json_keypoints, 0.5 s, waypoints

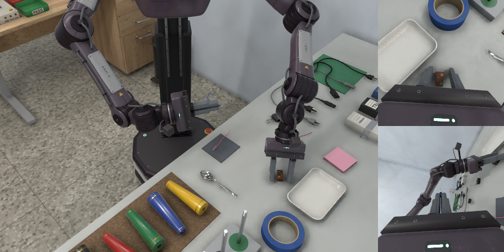R 534 97 205, -6 99 12, 28 13 -95, 4. L 677 294 18, 48 -10 -87, -20 -98 0, 41. Camera 1262 -36 850, -71 6 -70, 8 100 0
{"right": {"points": [541.6, -21.5, 190.0, 530.9, 95.8, 215.9, 537.5, 98.9, 193.3]}, "left": {"points": [618.9, 306.1, 122.2, 670.6, 264.7, 17.7, 682.6, 324.1, 17.6]}}

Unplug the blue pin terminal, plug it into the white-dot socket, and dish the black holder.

{"right": {"points": [541.3, -21.4, 190.0, 531.1, 96.1, 214.3, 536.8, 98.8, 194.9]}, "left": {"points": [599.5, 325.3, 188.7, 640.3, 288.5, 77.8, 639.7, 348.9, 74.0]}}
